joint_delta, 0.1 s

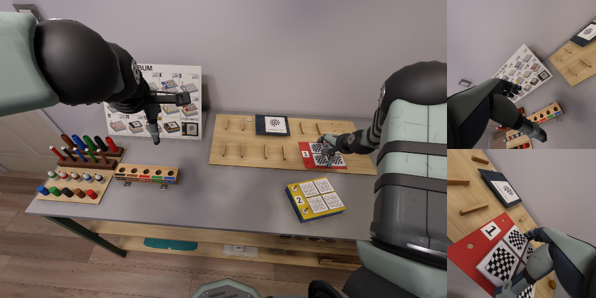R joints 123 23 -35 95 -29 11 -14, 504 -483 866, 1 0 -100, 97 -24 1, 81, tips 13 -21 97, 18 95 101, 3 97 101, -12 109 92. L joints 158 13 53 110 53 -19 3, 476 61 1153, 0 0 -100, -100 0 0, 81, tips 13 10 103, 18 -89 104, 3 -89 105, -11 -90 102. Torso joints 730. Base. Camera 130 -17 1458, 62 -13 -77, -21 -98 0

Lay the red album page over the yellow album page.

R549495453615434534389500t500507503i500495503m500496501r500500500 L500499500499500500500500 B500500500
